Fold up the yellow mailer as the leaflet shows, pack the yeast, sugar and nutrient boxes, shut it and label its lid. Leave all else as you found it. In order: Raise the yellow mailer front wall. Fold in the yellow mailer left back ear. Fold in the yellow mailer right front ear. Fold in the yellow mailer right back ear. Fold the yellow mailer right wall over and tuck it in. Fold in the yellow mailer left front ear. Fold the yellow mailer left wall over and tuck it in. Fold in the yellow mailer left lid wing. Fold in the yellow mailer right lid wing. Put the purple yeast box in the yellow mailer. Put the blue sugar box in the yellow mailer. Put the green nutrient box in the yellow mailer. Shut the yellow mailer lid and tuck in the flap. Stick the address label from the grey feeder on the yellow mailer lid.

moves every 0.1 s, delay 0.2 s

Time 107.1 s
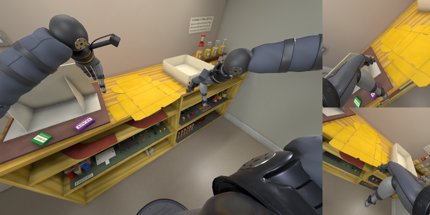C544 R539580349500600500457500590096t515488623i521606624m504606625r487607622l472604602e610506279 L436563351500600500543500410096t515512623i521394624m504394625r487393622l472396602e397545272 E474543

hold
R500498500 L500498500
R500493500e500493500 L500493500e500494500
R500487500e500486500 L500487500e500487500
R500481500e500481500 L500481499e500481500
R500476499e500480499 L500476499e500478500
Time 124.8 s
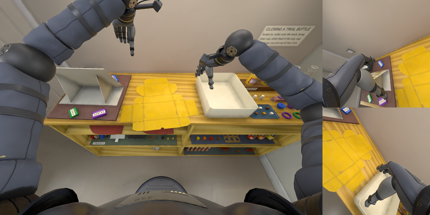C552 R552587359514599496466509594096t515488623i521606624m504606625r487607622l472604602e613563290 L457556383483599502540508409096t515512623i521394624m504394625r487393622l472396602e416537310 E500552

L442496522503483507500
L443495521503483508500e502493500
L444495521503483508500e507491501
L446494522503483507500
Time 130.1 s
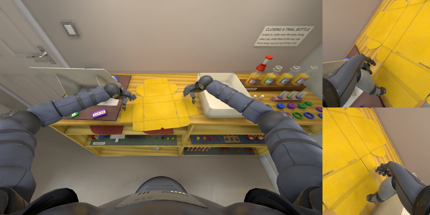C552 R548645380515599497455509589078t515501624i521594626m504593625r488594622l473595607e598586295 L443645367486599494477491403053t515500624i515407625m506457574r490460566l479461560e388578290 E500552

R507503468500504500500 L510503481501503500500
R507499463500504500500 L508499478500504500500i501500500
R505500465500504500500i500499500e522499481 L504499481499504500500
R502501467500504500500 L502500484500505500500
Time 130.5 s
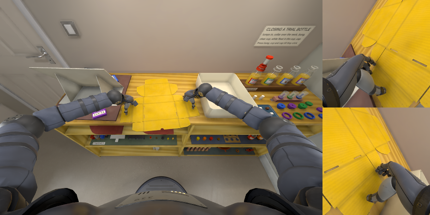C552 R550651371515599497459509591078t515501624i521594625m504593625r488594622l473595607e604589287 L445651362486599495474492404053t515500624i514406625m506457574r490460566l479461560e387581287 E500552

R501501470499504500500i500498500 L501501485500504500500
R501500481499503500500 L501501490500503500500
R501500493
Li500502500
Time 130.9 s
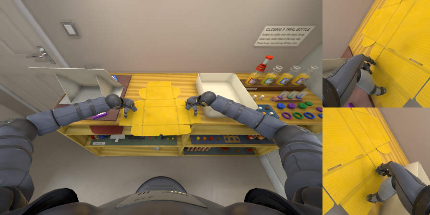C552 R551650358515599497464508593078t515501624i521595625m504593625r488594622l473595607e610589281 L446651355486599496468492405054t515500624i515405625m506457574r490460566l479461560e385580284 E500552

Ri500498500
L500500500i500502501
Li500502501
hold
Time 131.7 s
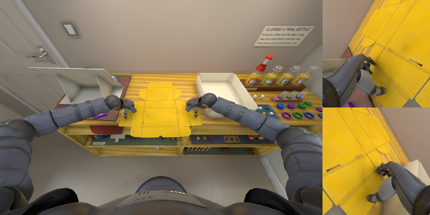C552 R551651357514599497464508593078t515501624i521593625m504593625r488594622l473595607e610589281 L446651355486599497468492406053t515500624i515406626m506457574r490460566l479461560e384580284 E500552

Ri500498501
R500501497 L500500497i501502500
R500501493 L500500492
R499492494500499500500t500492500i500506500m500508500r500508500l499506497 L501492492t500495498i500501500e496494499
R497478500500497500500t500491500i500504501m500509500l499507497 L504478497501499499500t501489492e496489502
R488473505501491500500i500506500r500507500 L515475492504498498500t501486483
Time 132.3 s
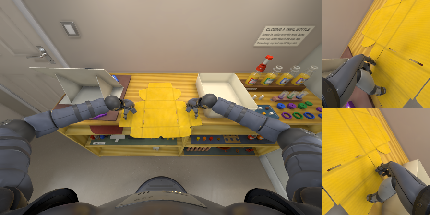C552 R551650355514599497464508593079t515500624i521595625m504594625r488594622l473595607e612589280 L446650353486599496468492406053t515500624i515407625m506457574r490460566l479461560e383580283 E500552

R475484501503481499500i500503500l500504498 L529488474507496496500t500490485
R466495496504474499500 L540502458510495494500t499497492
R463500494505471499500 L545507451512494493500t499500501i500505501
R461501494505470500500 L547508449513494493500t500492500i501519500m500500498r500500498l500500498
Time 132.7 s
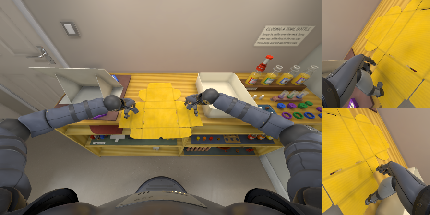C552 R546642356515599501451507587095t515492624i521601626m504602625r487602622l472601604e611586282 L453643348489599502471498404038t517485610i515407625m506457574r490460566l479461560e382579283 E500552

R461502494505469500500e488497513 L548508450513493493500t501498498i500506493m500499500r499500500l501500500e524541493
R462502495505469500500 L545510453512494493500t500500497i500508482m500500501r499500500e529542492
R462502495505470500500 L540512458512495493500i500502483m500500501r500500501l500500501e531542488
R465506494504473500500 L529518469512496495500t500493498i500507498m500500499r500500499l500500499e526535486
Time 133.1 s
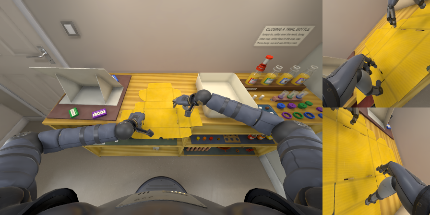C552 R527643354512598516415502553095t515492624i521601626m504602625r487603622l472601604e605586289 L475647325499598521482521404028t516481608i516420622m506456573r490460565l479461559e392599278 E500552

R471510495504477500500 L516524486512497496500t500501500i500499498m501500500r501500500l500500501e516523487
R482515497503485500500 L505523503509499498500i500499497m500500501l501500500
R492520499501493500500 L500514515505500499500m500500501r500500501l500500501
R499522500 L500501519
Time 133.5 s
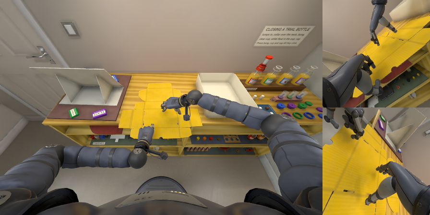C552 R513646353505597525402500519095t515492624i521601626m504602625r487603622l472601604e598587293 L486655316505593538489538408025t516480607i516424611m507456574r490460566l479461560e400610273 E500552

R501521500 L500487516499501501500
R501516499 L500477513495500501500
R501516500 L499471516490500501500t500499499e499484520
Ri502502500 L499472523488500501500
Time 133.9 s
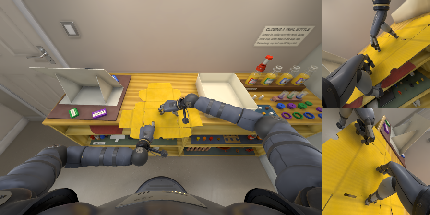C552 R512652353502596526401498516096t514491624i520601626m504602625r487603622l472601604e597590294 L485654323505592539488539409030t516485607i516423607m506456575r490460566l478461560e399608277 E500552

Rt503502501 L500475530488500502500t500497498
Ri503503499m500499500 L500481534489500502500
Rt502511503i502497501m500497500 L500489537490500501500
Rt502519504i502493502m500495500 L500498538491500500500t500497498e507485518
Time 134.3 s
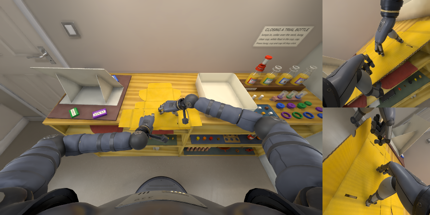C552 R511652354502596527401497516096t513490624i519601626m504602625r487603622l472601604e597590294 L485643331502597524488524404030t516485607i516423607m506456575r490460566l478461560e400601286 E500552

Rt502516504m500497501 L500505538492500500500
Rt502511502i502495501m500499500 L499511532493500501500
Rt503507502i502496501m500502500 L499515522495500501500
Rt502504502i502497501 L499514513t499499499
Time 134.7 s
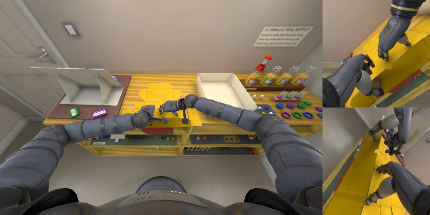C552 R512652354502596527401498516092t512493624i519602625m504598626r487603622l472601604e597590294 L485643344502599512488512402028t517483606i516423607m506456575r490460566l478461560e404596292 E500552

Rt502503502i502498501m500502500 L498509508
R502515501t503503501m500502500 L498507506
Rt503502501i503499500 Lt499500499
Lt499500500
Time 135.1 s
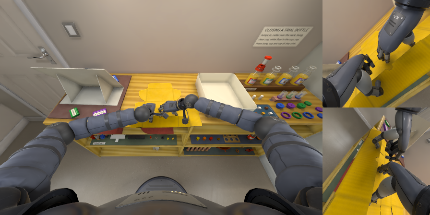C552 R512652354502596527401498516094t512492624i518601626m504600626r487603622l472601604e597590295 L486646348501600509487509401028t517482606i516423607m506456575r490460566l478461560e405597293 E500552

Rt503504502 Lt499501500
Ri503500500
hold
hold
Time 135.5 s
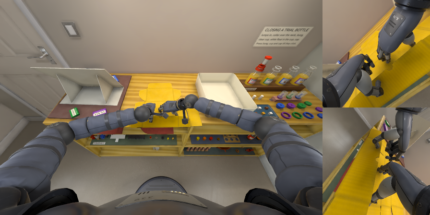C552 R511652354502596527401498516094t512491624i518600626m504601625r487603622l472601604e597590294 L486646347501600509487509401029t516483606i516423607m506456575r490460566l478461560e405597293 E500552

hold
Rt503506502i503500500
hold
hold
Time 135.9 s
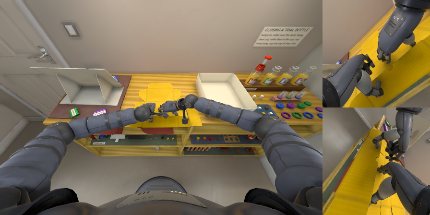C552 R511652354502596527401498516095t512491624i518600626m504601626r487603622l472601604e597590294 L486646348501600509488509401029t516483607i516423607m506456575r490460566l478461560e405597293 E500552

Rt503507502i503499500m500499500
Rt503508502
hold
Rt503510503i502498501
Rt503508502i503499500
Rt503506502
Rt503504501i503500500m500501500
hold
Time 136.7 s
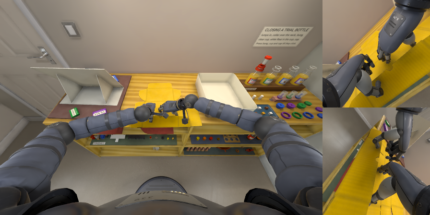C552 R511652354502596527401498516094t512491624i518600626m504600625r487603622l472601604e597590294 L486646348501600509487509401029t516483607i516423607m506456575r490460566l478461560e405597293 E500552

Rt503503501
hold
Ri503501500m500501500
Rt503503501 Lt499500500
hold
Ri503501500
Rt503502501
Lt499500500
hold
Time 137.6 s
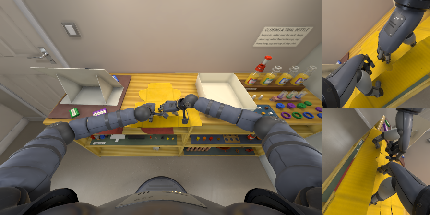C552 R511652354502596527401498516095t512491624i518601626m504601625r487603622l472601604e597590294 L486646348501600509488509401029t516484607i516423607m506456575r490460566l478461560e405597293 E500552

Rt503503501
Rt503507502i502498501m500499500
Rt503508502
Rt503509502i502497501m500498500
Rt503507502m500499500
Rt503506502i503498501
Rt503504502m500501500
Rt503503501i503499500
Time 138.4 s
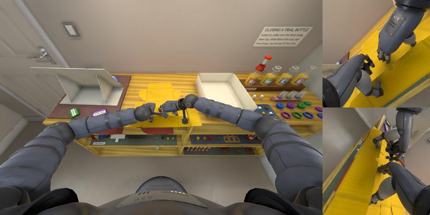C552 R512652354503596527401498516094t512492624i518602625m504600625r487603622l472601604e597590294 L486646348501600509488509401029t516484607i516423607m506456575r490460566l478461560e405597293 E500552

hold
Rt503504501
R503515501 Lt500499500
Rt503504501
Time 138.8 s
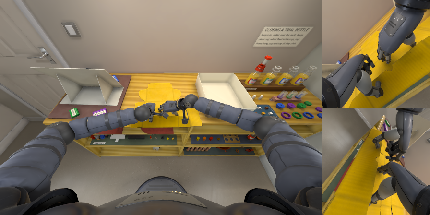C552 R511652354502596527401498516095t512490623i518600626m504601625r487603622l472601604e597590294 L486646348501600509488509401029t516484607i516423607m506456575r490460566l478461560e405597293 E500552

Rm500501500
Rt503503501
Ri503501500
hold
Ri503502500
Lt499500500
hold
Rt503502501
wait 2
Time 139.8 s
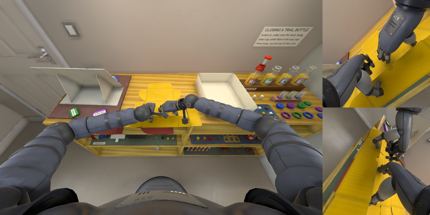C552 R512652354502596527401498516096t512491624i518602625m504601625r487603622l472601604e597590294 L485646348501600509487509401029t516484607i516423607m506456575r490460566l478461560e405597293 E500552

hold
hold
hold
hold
Lt499499500
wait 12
Lt498500500
hold
hold
Lt499500500
hold
hold
hold
hold
hold
hold
hold
L498504502500500500500
L498497498501500500500
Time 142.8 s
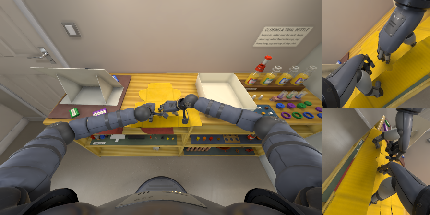C552 R511652354502596527401498516096t512491624i518602625m504601625r487603622l472601604e597590294 L486646348501600509488509401029t516484607i516423607m506456575r490460566l478461560e405597293 E500552

L498493494503500500500
L498492489505500499500
L499493486507500499500
L500495485509500499500
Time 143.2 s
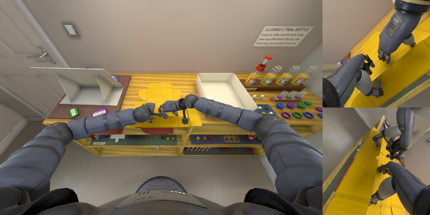C552 R511652353502596527401498516096t512490624i519602625m504601625r487603622l472601604e597590294 L485644345501599511488511401029t516484607i516423607m506456575r490460566l478461560e404597292 E500552

L501496487510500499500e494505492
L500499488509500499500e495505492
L500500489508500499500t501499499e496506491
L500501489508500499500t501499500e497507491
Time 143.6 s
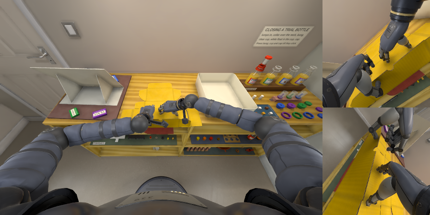C552 R511652354502596527401498516096t512490624i519602625m504601625r487603622l472601604e597590294 L485640339503597524488524404029t515484607i516423607m506456575r490460566l478461560e401599288 E500552

L500499491506500499500t501500500
L500496492504500499500
L500487495501500500500
L500477497498500501500
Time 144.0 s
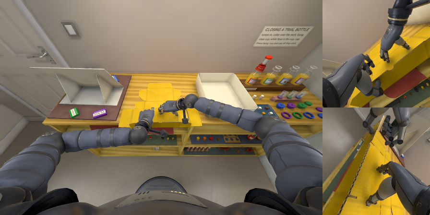C552 R511652354502596527401498516096t512490624i519602625m504601625r487603622l472601604e597590294 L485639333504593536489536407029t516483607i516423607m506456575r490460566l478461560e399601284 E500552

L500478500
L500490502498500500500
L500499503
hold
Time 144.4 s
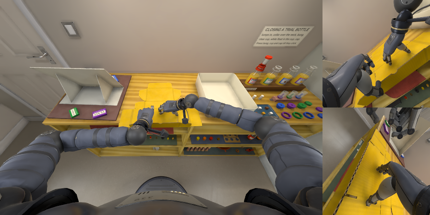C552 R511652353502596527401498516096t512490624i519602625m504601625r487603622l472601604e597590294 L485631331504593535488535407029t516483607i516423607m506456575r490460566l478461560e399600285 E500552

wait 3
L500502504
L501503505
hold
hold
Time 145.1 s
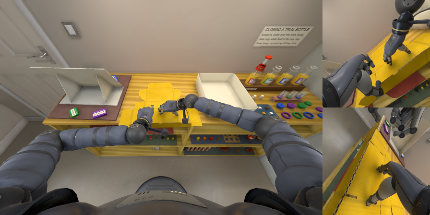C552 R511652354502596527401498516096t512490624i519602625m504601625r487603622l472601604e597590294 L486630332504594534489535407029t516483607i516423607m506456575r490460566l478461560e399600286 E500552

hold
L480502523498509502500e474476497
R503516500 L461502543496517504500e453456492
R503517501 L451502552495520504500e453452488
L455505550496519503500e467460490
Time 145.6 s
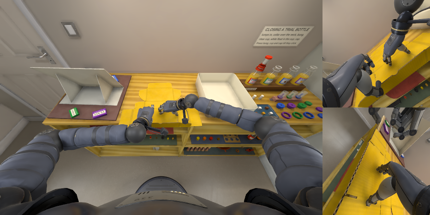C552 R511652354502596527401498516096t512491624i519602625m504601625r487603622l472601604e596590294 L480631338504594533480533408029t516483607i516423607m506456575r490460566l478461560e390591285 E500552

L462511550498518503500e481468497
L469518549499517503500
L475524548500516502500
L479527546500515501500
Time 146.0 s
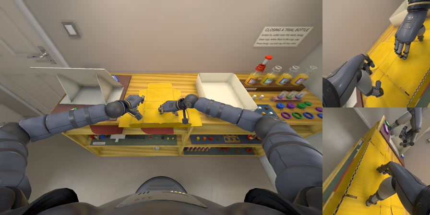C552 R512652354502596527401498516096t512490623i519602625m504601625r487603622l472601604e597590294 L464634357507596527454527415029t516483607i516423607m506456575r490460566l478461560e381577284 E500552

L486523536501511501500
L491515525501507501500
L495513517500505501500
R503517500 L495512517500504500500
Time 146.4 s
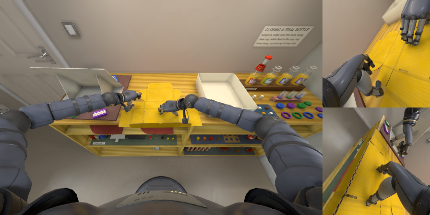C552 R511652354502596527401498516096t512490623i519602625m504601625r487603622l472601604e597590294 L456643373510596526438526426029t516483607i516423607m506456575r490460566l478461560e386570292 E500552

L496514516500505500500
L494512516501504501500
L494506513
hold
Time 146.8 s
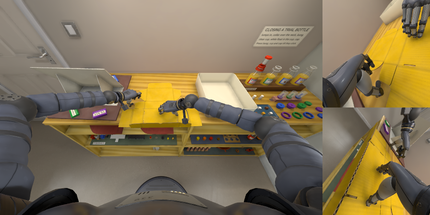C552 R511652354502596527401497516096t512490623i519602625m504601625r487603622l472601604e597590294 L455648379511596526433527431029t516483607i516423607m506456575r490460566l478461560e395561301 E500552

hold
hold
hold
hold
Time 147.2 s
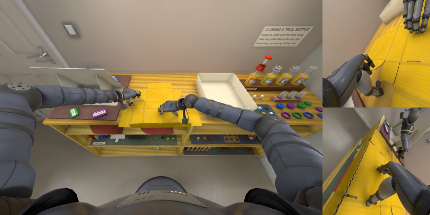C552 R511652354502596527401498516096t512490623i519602625m504601625r487603622l472601604e597590294 L453648381511596526432527432029t516483607i516423607m506456575r490460566l478461560e396559302 E500552

hold
L500503502
hold
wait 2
L500509503
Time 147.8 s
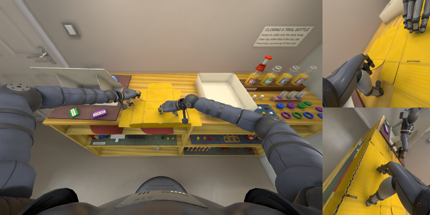C552 R511652354502596527401498516096t512490623i519602625m504601625r487603622l472601604e597590294 L453649380511596526432526431029t516483607i516423607m506456575r490460566l478461560e396560302 E500552

L500514502
L500517502
L501515503
L505511503
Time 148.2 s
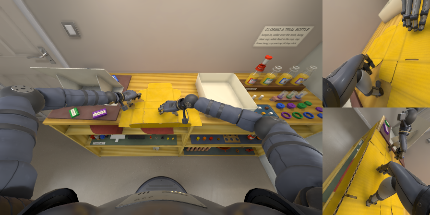C552 R511652354502596527401498516096t512490623i519602625m504601625r487603622l472601604e597590294 L453653380511596526432526431029t516483607i516423607m506456575r490460566l478461560e397563302 E500552

L508505503
L509504502
L509504503
L508504503t502500500
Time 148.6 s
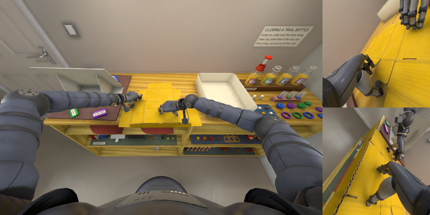C552 R511652354502596527401498516096t512490623i519602625m504601625r487603622l472601604e597590294 L455654380510596526432526431029t514484607i516423607m506456575r490460566l478461560e397566302 E500552

hold
Lt505499500
hold
Lt506499499
hold
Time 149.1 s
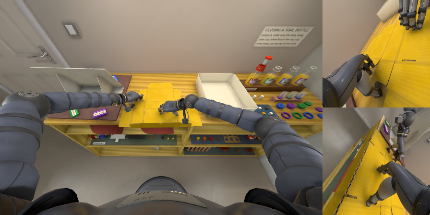C552 R512652354502596527401497516096t512490623i518601625m504601625r487603622l472601604e597590294 L456654381510596526432526431030t513484607i516423607m506456575r490460566l478461560e398566302 E500552

L506503503t507498499
R503518501 L507497503
L508489504t507498499
R504519500 L510484504500501499500t508498499
R504520500 L512483504
L515484504t508498498
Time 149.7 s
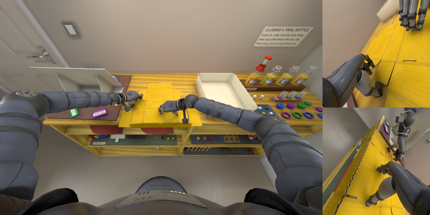C552 R512652354502596527401497516096t512489623i519601626m504601625r487603622l472601604e598590294 L456651380510596526432526432030t514484607i516423607m506456575r490460566l478461560e397563302 E500552

R504520501498500497500 L516486504
L517489504t508498499
L516493504t508499499
L512499504
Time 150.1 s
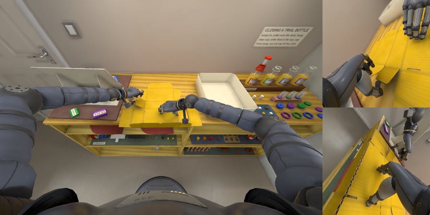C552 R512652354502596527401497516096t512489623i518601626m504601625r487603622l472601604e597590294 L460643381510596527431526432028t516482606i516423607m506456575r490460566l478461560e396561302 E500552

L506504503t506502500
L497505503
L488506503t503504501
R503520501 L483513503t501504501
